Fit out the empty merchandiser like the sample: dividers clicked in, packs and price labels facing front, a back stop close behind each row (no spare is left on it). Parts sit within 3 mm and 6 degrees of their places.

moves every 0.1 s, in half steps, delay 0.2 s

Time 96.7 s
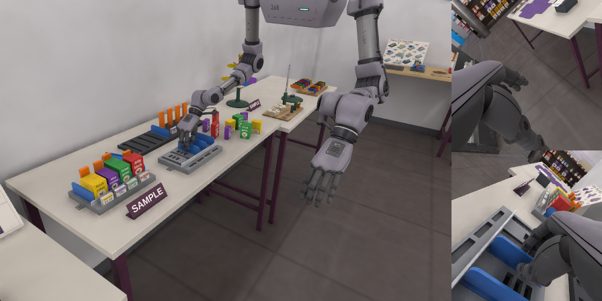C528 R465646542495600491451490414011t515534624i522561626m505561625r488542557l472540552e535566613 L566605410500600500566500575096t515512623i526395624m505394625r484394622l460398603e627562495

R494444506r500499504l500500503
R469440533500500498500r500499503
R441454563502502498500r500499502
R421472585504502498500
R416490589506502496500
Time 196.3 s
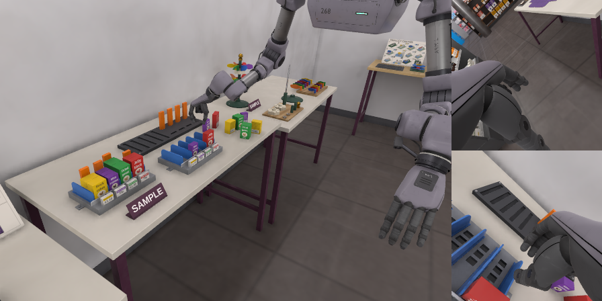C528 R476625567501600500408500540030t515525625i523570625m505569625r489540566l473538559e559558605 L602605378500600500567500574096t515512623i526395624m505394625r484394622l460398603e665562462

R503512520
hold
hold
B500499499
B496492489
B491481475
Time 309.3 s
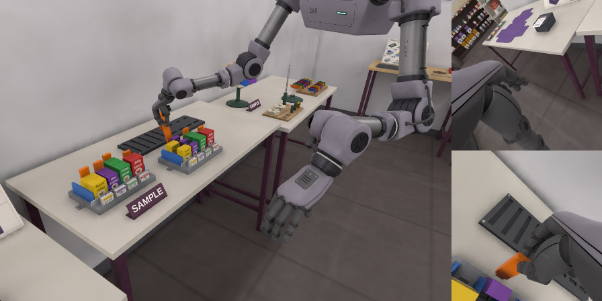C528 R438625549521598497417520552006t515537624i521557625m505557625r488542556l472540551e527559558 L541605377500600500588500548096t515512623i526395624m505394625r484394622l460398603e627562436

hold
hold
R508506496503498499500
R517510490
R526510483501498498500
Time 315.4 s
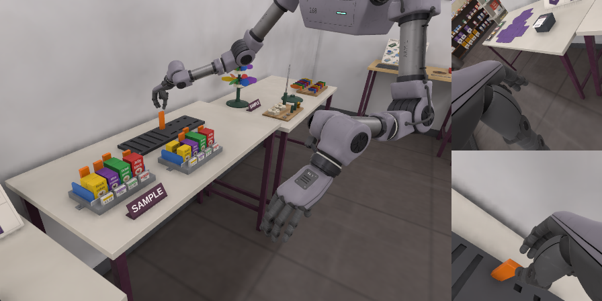C528 R423626606500600499416500554022t514528624i522565625m505566626r489541566l473538559e522552590 L540605378500600500588500548096t515512623i526395624m505394625r484394622l460398603e627562436

R501522496
hold
hold
hold
Rt501503500i500497500m500495499
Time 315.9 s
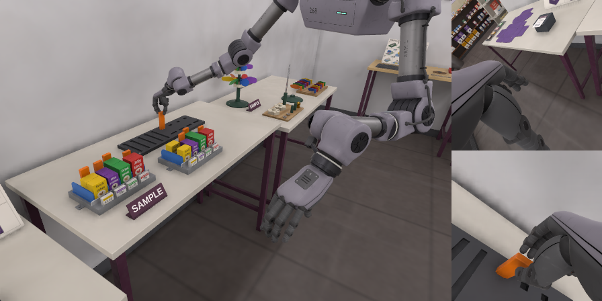C528 R423632606500600500416500554022t514528624i522565625m505566626r489541566l473538559e519552585 L540605378500600500588500548096t515512623i526395624m505394625r484394622l460398603e627562436

Rt501504500i500495500m500494499
Rt500504500m500494500
Rt500504500i500495500m500495500
Rt500503500i500495500m500495500
Rt500504500i500495500m500495500
Rt500499500m500499500
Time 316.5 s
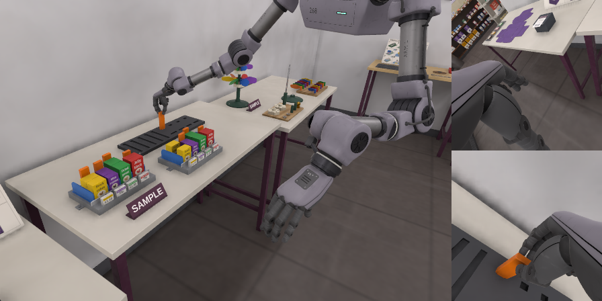C528 R423632606500600500416500554012t515533624i522560625m505559625r489541566l473538559e519552585 L540605377500600500588500548096t515512623i526395624m505394625r484394622l460398603e627562436

Rt501512496i500494498m500495497r500500499l500500499
Rt503526490i499489495m500489494r500500497l500500497
Rt504535483i499484492m500485491
R499486502t504533484r500500497
R499460502i499483492m500484491r500500497l500500498
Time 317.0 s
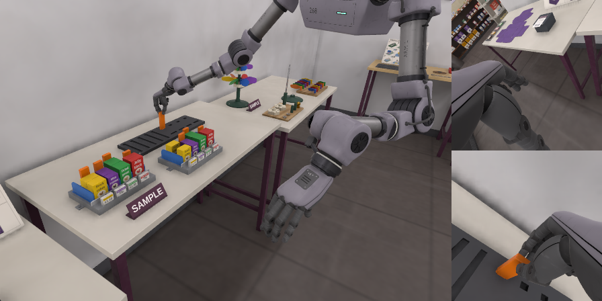C528 R423632606500600500416500554007t515534624i521557625m505556625r489541564l473538558e519552585 L540605377500600500588500548096t515512623i526395624m505394625r484394622l460398603e627562436

R503440481499500497500l500500498
R511432440499498494500r500500497l500500498
R519438404498498492500l500501498
R522450385499498490500r500501497l500501498
R525460374499500487500
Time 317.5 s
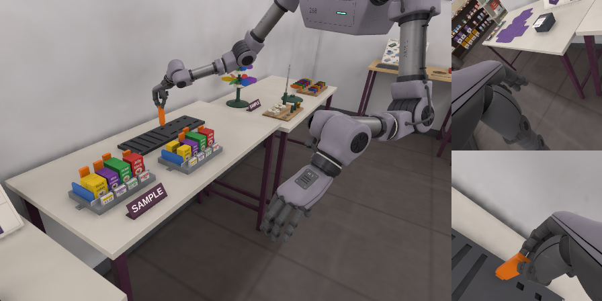C528 R424621601501600500415501553006t515536624i521557625m505556625r489541560l473538555e524553590 L540605378500600500588500548096t515512623i526395624m505394625r484394622l460398603e627562436

R522466370499498487500t505532485r500501498l500501498
R523474369499498487500
R525480367499498487500
R524490371498498489500r500501499l500501499
R523498369498498489500
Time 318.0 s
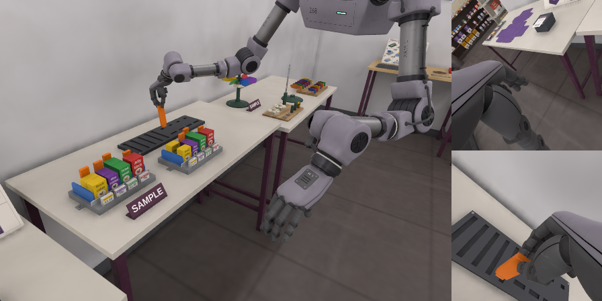C528 R429611572509600500415508552006t515536624i521557625m505556625r488542557l473539552e526558574 L540605378500600500588500548096t515512623i526395624m505394625r484394622l460398603e627562436

R522520385498500489500
R518546406499500490500
R514558437500498493500
R507552471
R502542494
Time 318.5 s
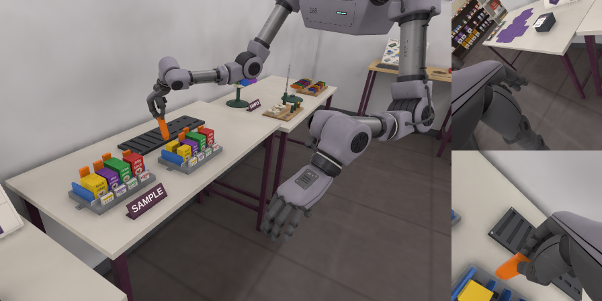C528 R436614538520598499416518551006t515536624i521557625m505556625r488543556l472540551e526557550 L540605377500600500588500548096t515512623i526395624m505394625r484394622l460398603e627562436

R499536502
R499526502
R499512502
hold
R500500500
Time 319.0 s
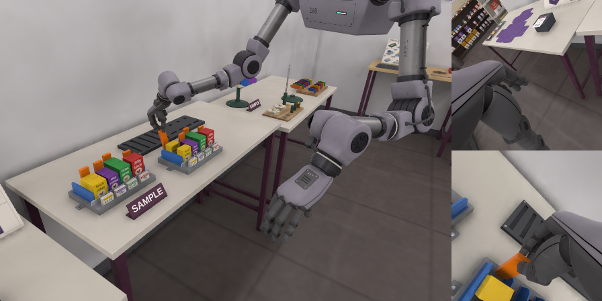C528 R437624534522598499416520551006t515536624i521557625m505556625r488543556l472540551e524556546 L540605377500600500588500548096t515512623i526395624m505394625r484394622l460398603e627562436

hold
hold
R507506493498502499500
R516512487497502498500
R524510482498500496500
R527504482496500495500
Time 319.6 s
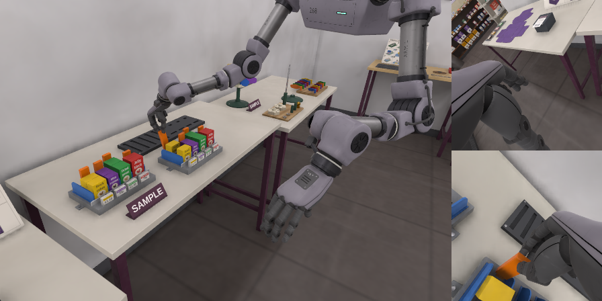C528 R438625533522598498416520551006t515536624i521557625m505556625r488543556l472540551e524556546 L540605378500600500588500548096t515512623i526395624m505394625r484394622l460398603e627562436

R528500483496500495500
R527502485497500493500
R517504490
R503508495
R499506497500500500500
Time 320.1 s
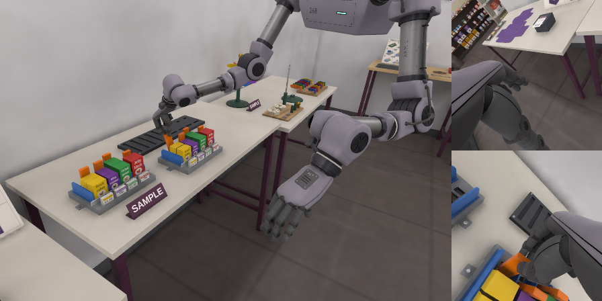C528 R445627529526597495417525551006t515536624i521557625m505556625r488543556l472540551e529558545 L541605378500600500588500548096t515512623i526395624m505394625r484394622l460398603e627562436

R498502496499500502500
R504500505492500509500
R510502517486502517500
R511502519492502516500
R506500506501500513500
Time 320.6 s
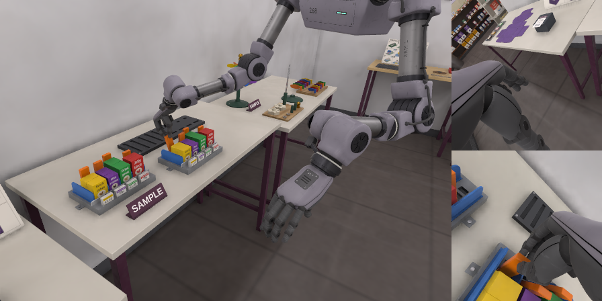C528 R445628528524597493417524550006t515536624i521557625m505556625r488543556l472540551e530559545 L540605377500600500588500548096t515512623i526395624m505394625r484394622l460398603e627562436

R510500492509500516500
R521502487513500521500
R523504487513500521500
R521506487510500517500
R513508492507500512500
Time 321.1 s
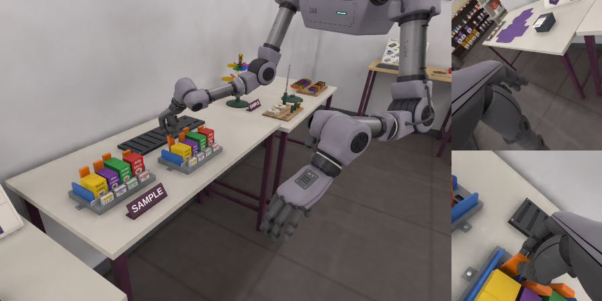C528 R448628529508600495414510551006t515536624i521557625m505556625r488543556l472540551e541563548 L541605377500600500588500548096t515512623i526395624m505394625r484394622l460398603e627562436

R509512494504500508500
hold
hold
hold
R500502500t502517494i499491497m500492496
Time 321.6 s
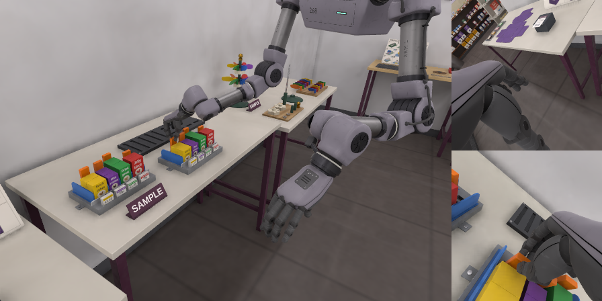C528 R451630527499600501414498551006t515536624i521557625m505556625r488543556l472540551e546564546 L540605377500600500588500548096t515512623i526395624m505394625r484394622l460398603e627562436

Rt500499500i500499500m500499500
Ri500501500m500501500
hold
Rt500501500i500501500m500501500
Rt500500499i500501500m500501500
Rt500496500i500505500m500505500
Rt500494500i501508500m500508500r500498505l500499504
Ri501506500r500497506l501497505
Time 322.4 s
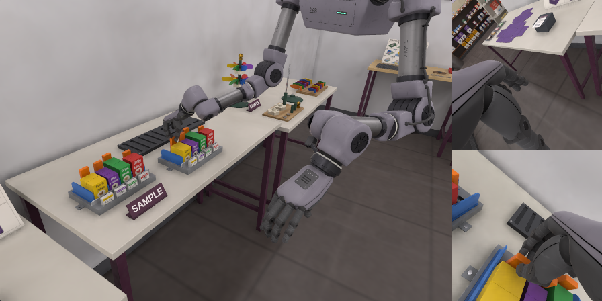C528 R451630527499600501414498551011t515533624i522559625m505558625r488543556l472540551e546564546 L540605377500600500588500548096t515512623i526395624m505394625r484394622l460398603e627562436

Rt500498500m500503500r500498508l501498506
R499478502l500499505
R501442503i500499500r500500504
R512416511l500500502
R530406523
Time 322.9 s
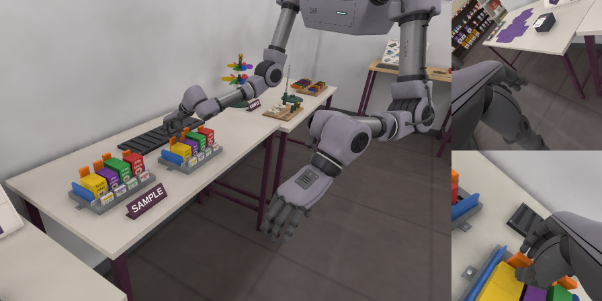C528 R451630527499600501414499551023t515528624i522566625m505566625r489540563l473538557e547564546 L540605377500600500588500548096t515512623i526395624m505394625r484394622l460398603e627562436

R551416539
R565432554
R568452556
R559470549
R540482534
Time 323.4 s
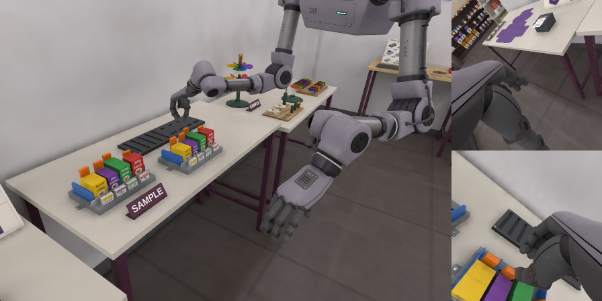C528 R460607535498600500414498551022t515528624i522565625m505565625r489540566l473538559e559567551 L540605377500600500588500548096t515512623i526395624m505394625r484394622l460398603e627562436

R518494517
hold
hold
hold
hold
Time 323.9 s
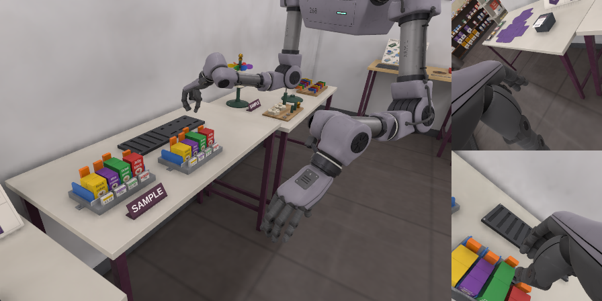C528 R469603543498600500414498551022t515528624i522565625m505565625r489540566l473538559e568568556 L540605377500600500588500548096t515512623i526395624m505394625r484394622l460398603e627562436

hold
R499500497
hold
hold
hold
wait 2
